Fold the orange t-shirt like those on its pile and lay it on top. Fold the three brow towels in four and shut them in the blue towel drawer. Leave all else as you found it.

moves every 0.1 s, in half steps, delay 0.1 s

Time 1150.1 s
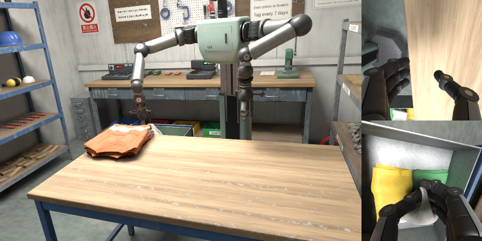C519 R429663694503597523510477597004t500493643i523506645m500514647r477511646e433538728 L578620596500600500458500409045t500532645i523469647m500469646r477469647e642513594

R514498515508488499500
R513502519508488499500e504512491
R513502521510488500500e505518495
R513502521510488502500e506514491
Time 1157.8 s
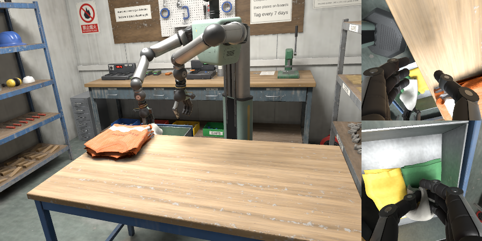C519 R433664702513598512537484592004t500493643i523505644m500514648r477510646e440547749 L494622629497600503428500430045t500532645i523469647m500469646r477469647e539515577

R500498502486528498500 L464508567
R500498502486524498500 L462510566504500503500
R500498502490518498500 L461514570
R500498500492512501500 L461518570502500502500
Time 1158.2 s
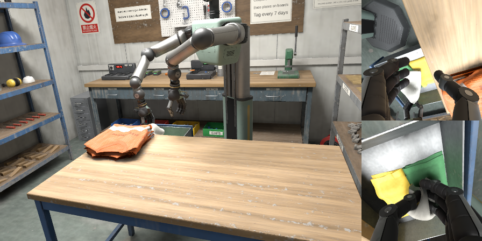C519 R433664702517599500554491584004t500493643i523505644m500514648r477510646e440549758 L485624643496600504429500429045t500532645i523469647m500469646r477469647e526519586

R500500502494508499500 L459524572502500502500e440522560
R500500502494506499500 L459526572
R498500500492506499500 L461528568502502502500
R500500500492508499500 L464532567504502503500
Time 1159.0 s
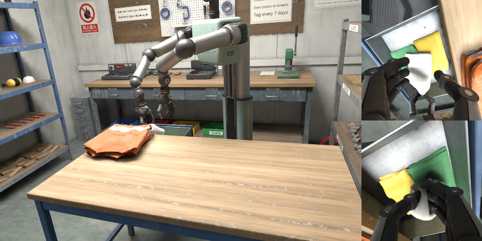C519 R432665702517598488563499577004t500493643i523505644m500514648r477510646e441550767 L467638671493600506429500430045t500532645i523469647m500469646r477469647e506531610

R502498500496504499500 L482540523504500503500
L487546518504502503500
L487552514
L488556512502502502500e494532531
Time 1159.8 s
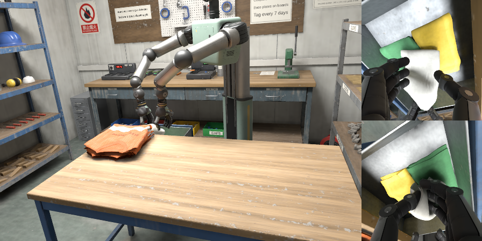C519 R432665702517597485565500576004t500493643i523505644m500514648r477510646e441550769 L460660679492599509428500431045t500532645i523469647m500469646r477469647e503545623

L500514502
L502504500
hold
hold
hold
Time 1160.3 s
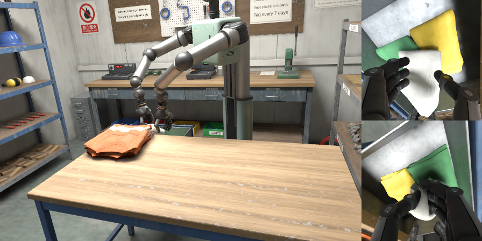C519 R432665702517597485565500576004t500493643i523505644m500514648r477510646e441550769 L459663679490599509427499432045t500532645i523469647m500469646r477469647e503548625

hold
R502498498 L503498496
hold
R504498499
L502498498
hold
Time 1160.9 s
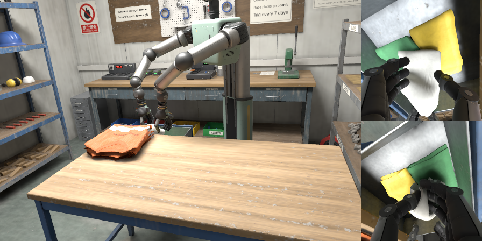C519 R432665702517597485565500576004t500493643i523505644m500514648r477510646e441550769 L459663679490599510427499432045t500532645i523469647m500469646r477469647e503548625

hold
hold
R502490498500496500500
R504482499500490500500
R504474501500488500500
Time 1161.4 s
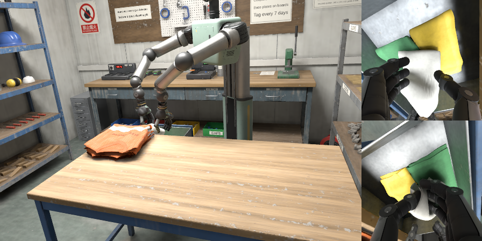C519 R432664702518597486563500577004t500493643i523505644m500514648r477510646e441550769 L459663679490599509427499432045t500532645i523469647m500469646r477469647e503548625

R506470503500490500500
R506466501500490500500
R506464499500488500500
R506462501500488500500
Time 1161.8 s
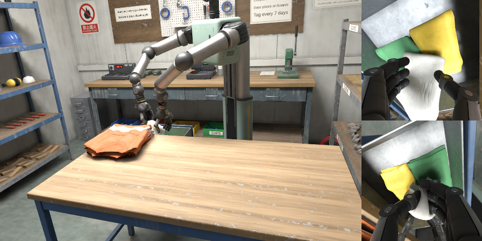C519 R433658702519597487557500582004t500493643i523505644m500514648r477510646e440546770 L459663679490599509427499432045t500532645i523469647m500469646r477469647e503548625

R506462501500488500500
R508464501500488500500
R506464501500490500500
R506468501500490500500
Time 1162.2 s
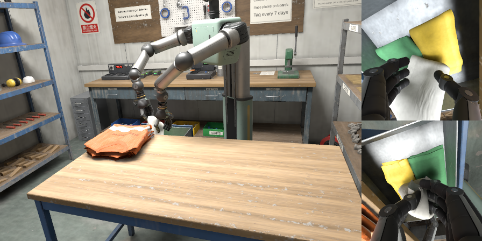C519 R434650702520597489549500587004t500493643i523505644m500514648r477509646e439542771 L459663679490599509427499432045t500532645i523469647m500469646r477469647e503548625

R506472501500488500500
R506476501500488500500
R504482501500490500500
R502490498500494500500
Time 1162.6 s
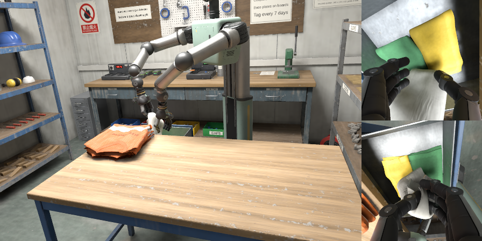C519 R434645703520597490542500591004t500493643i523505644m500514648r477509646e438539772 L459663679490599509427499432045t500532645i523469647m500469646r477469647e503548625

hold
hold
hold
hold
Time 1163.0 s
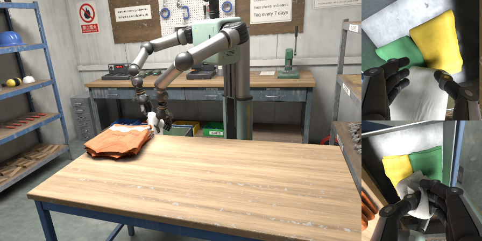C519 R434644703521597491540500592004t500493643i523505644m500514648r477509646e438538772 L459663679490599509427499432045t500532645i523469647m500469646r477469647e503548625

hold
hold
hold
hold
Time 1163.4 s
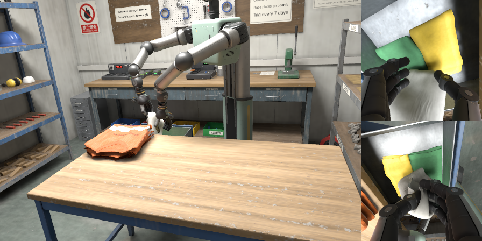C519 R434644703521597491540500592004t500493643i523505644m500514648r477509646e438538772 L459663679490599509427499432045t500532645i523469647m500469646r477469647e503548625

hold
hold
hold
hold
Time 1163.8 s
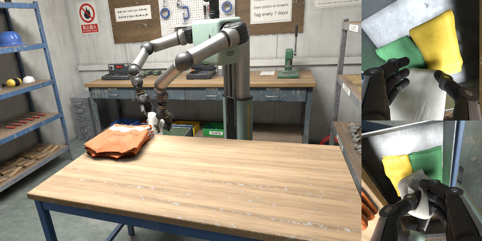C519 R434644703521597491540500592004t500493643i523505644m500514648r477509646e438538772 L459663679490599509427499432045t500532645i523469647m500469646r477469647e503548625

hold
hold
hold
hold
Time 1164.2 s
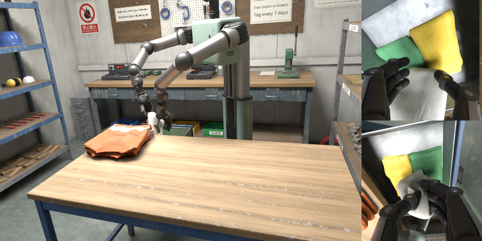C519 R434644703521597491540500592004t500493643i523505644m500514648r477509646e438538772 L459663679490599509427499432045t500532645i523469647m500469646r477469647e503548625

hold
hold
hold
hold
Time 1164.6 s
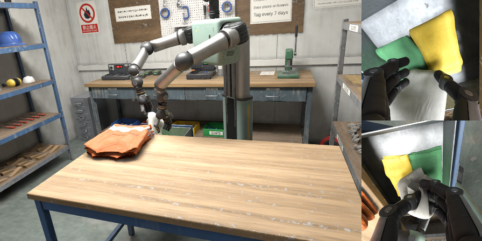C519 R434644703521597491540500592004t500493643i523505644m500514648r477509646e438538772 L459663679490599509427499432045t500532645i523469647m500469646r477469647e503548625

hold
hold
hold
hold
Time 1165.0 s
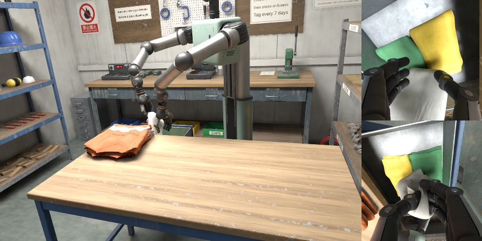C519 R434644703521597491540500592004t500493643i523505644m500514648r477509646e438538772 L459663679490599509427499432045t500532645i523469647m500469646r477469647e503548625

hold
hold
hold
hold
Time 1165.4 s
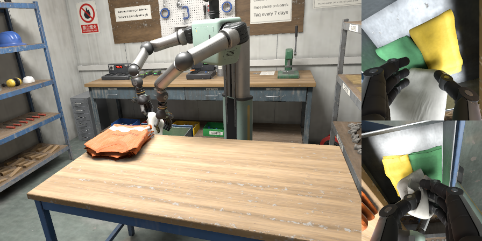C519 R434644703521597491540500592004t500493643i523505644m500514648r477509646e438538772 L459663679490599509427499432045t500532645i523469647m500469646r477469647e503548625

R504496501500498500500
R504494501498490502500 L504494499502496500500
R502492500495480503500 L507490497504494503500t500501500i500499500m500499500r500499500
R502490500495476503500 L511488496505494505500
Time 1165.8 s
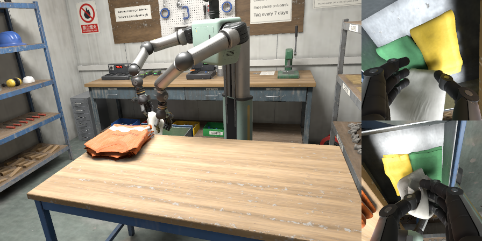C519 R434644703520597490536502593004t500493643i523505644m500514648r477509646e438538772 L459662679490599510428500430045t500532645i523469647m500469646r477469647e504548624

R504488501493476503500 L513488494505496505500t500502500r500498500
R504486501493476503500 L514488492503496505500i500499500m500499500
R504486501494476501500 L515486495503494505500i500499500m500499500
R504486503496476501500 L515484497505494505500r500499500
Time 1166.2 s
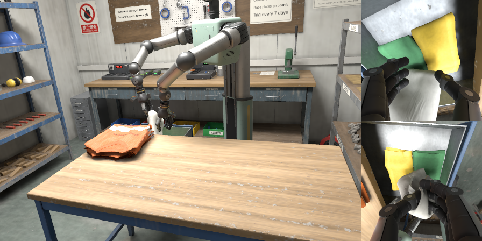C519 R434641703520597490518507598004t500493643i523505644m500514648r477509646e438536773 L461660678486598513431499428048t500534645i523468647m500468646r477468647e506547618

R504486503495476503500e496484497 L515484495505494505500t500502500i500498500m500498500r500499500
R504484501493476503500 L516484493503494505500
R502484500493476503500 L516482493503494505500r500499500
R502486502493476503500 L515484495503494505500r500499500
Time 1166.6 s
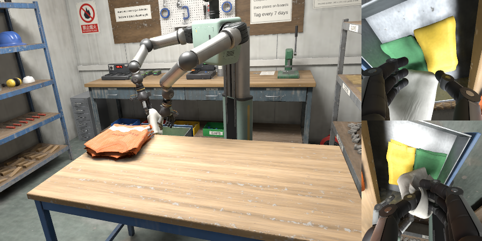C519 R435639704521597489500511599004t500493643i523505644m500514648r477509646e438533774 L464657677482597515435499424050t500535645i523467647m500467646r477467647e509546612

R504486501493476503500 L515486495503494505500t500502500i500499500m500498500r500498500
R504486501495476503500 L513488494503494505500
R504488501496476501500 L511488494506496503500i500498500r500498500
R502490498494476501500 L509490496506496503500
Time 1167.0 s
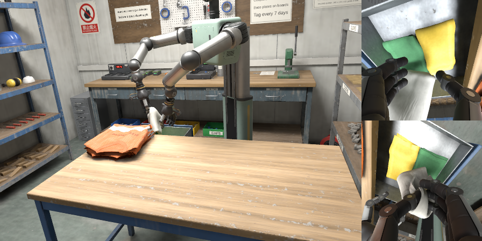C519 R435636704521597489481515597004t500493643i523505644m500514648r477509646e438531775 L467654676478596517438499422053t500536645i523466647m500465646r477466647e511546607

R502492498493478503500 L509492497503494505500
R502496500498486502500
R504498503
R504498501500500500500
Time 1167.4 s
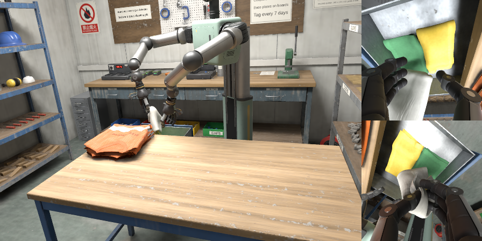C519 R435635704522597489469518593004t500493643i523505644m500514648r477509646e438530775 L468653675475595518440500420054t500537645i523465647m500465646r477465647e514546604

hold
hold
L502498498
hold
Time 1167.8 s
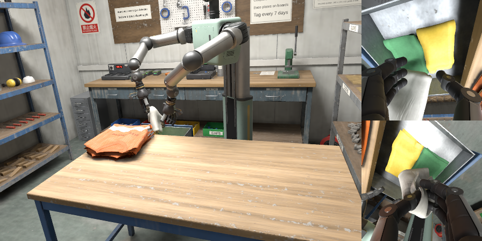C519 R435635704522597488469518593004t500493643i523505644m500514648r477509646e438530775 L468653676475595518440500420054t500537645i523465647m500465646r477465647e514546604

hold
hold
hold
hold
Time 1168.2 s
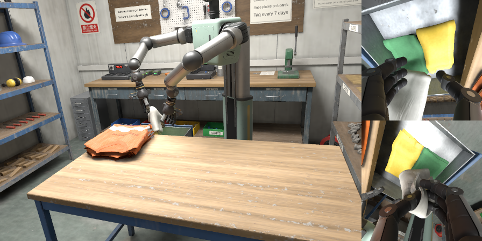C519 R435635704522597488469518593004t500493643i523505644m500514648r477509646e438530775 L467653675475595518440500420054t500537645i523465647m500465646r477465647e514546604

hold
hold
hold
hold
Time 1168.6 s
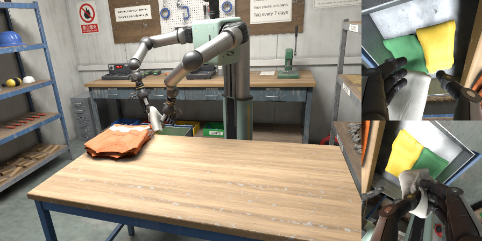C519 R435635704522597488469518593004t500493643i523505644m500514648r477509646e438530775 L467653675475595518440500420054t500537645i523465647m500465646r477465647e514546604

hold
hold
hold
hold
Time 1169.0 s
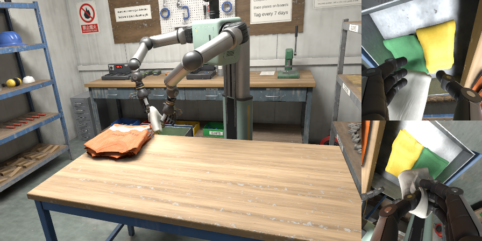C519 R435635704522597488469518593004t500493643i523505644m500514648r477509646e438530775 L467653675475595518440500420054t500537645i523465647m500465646r477465647e514546604

hold
hold
hold
hold
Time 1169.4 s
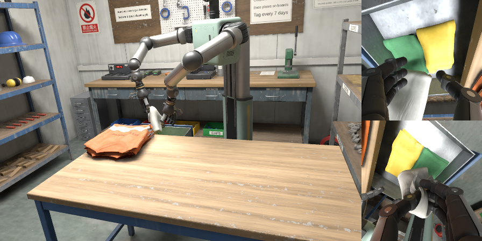C519 R435635704522597488469518593004t500493643i523505644m500514648r477509646e438530775 L467653675475595518440500420054t500537645i523465647m500465646r477465647e514546604

hold
hold
hold
hold
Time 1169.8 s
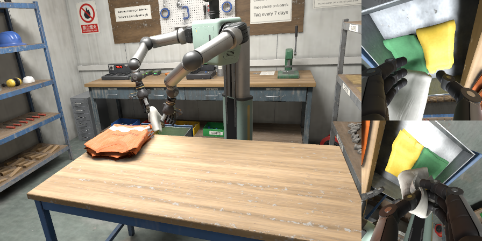C519 R435635704522597488469518593004t500493643i523505644m500514648r477509646e438530775 L467653675475595518440500420054t500537645i523465647m500465646r477465647e514546604

L496498499506508503500t500501500m500499500
L488498500509516504500i500499500r500499500
L482498499509518504500
L478496500509518504500t500501500m500499500
